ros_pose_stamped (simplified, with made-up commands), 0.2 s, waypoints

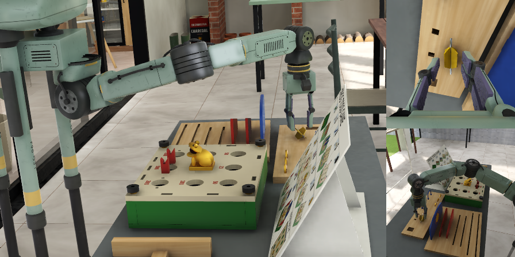R 816 169 65, 0 0 -100, -96 -29 0, 42. Base. Camera 876 -1640 611, -20 94 -29, 98 18 -7
pose: {position: {x: 0.8162, y: 0.1693, z: 0.0653}, orientation: {x: -0.804, y: 0.595, z: -0.001, w: 0.002}}
gripper: {position: 0.0422}
base: {forward: 0.0000, left: 0.0000, turn_left: 0.000}

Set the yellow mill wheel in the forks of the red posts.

pose: {position: {x: 0.8162, y: 0.1682, z: 0.0489}, orientation: {x: -0.804, y: 0.594, z: -0.002, w: 0.002}}
base: {forward: 0.0001, left: 0.0000, turn_left: 0.000}
